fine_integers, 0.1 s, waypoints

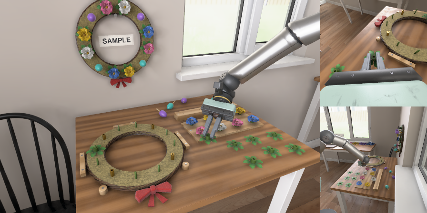R 598 72 70, 7 80 -60, 100 -9 -1, 15. Base. Camera 483 645 454, 42 -79 -45, -88 -47 0
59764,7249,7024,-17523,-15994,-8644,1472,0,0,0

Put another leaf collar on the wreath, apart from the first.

67425,9085,10547,-20333,-14087,-9396,0,-15,-11,0
